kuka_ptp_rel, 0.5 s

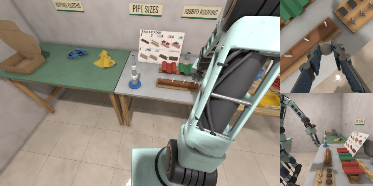R joints 12 19 -14 118 -9 14 21, 514 -260 192, 39 -31 -87, -62 -79 1, 26. Torso joints 360. Base. Camera -4 134 690, 63 -1 -78, -2 -100 0

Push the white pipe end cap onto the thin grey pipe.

PTP_REL {A1 -7.35, A2 -7.84, A3 5.64, A4 -2.12, A5 -1.08, A6 9.17, A7 -2.55}
GRIP(0.0)
